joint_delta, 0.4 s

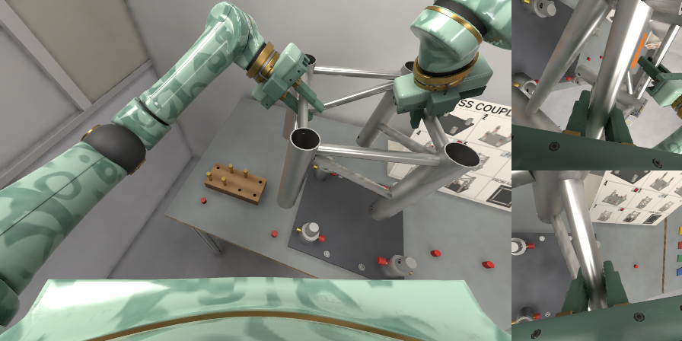R joints 128 52 -122 119 -137 121 24, 430 -342 351, 10 -48 -87, -12 -87 47, 20. L joints 67 5 -50 79 125 -96 76, 452 -115 356, -29 -78 -55, -8 -56 83, 19. Torso joints 392. Base. Head 0 57. Camera 122 5 635, 54 0 -84, 0 -100 0

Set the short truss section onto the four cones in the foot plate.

R502496502500502503500480 L500504502504502500501481 B475457404
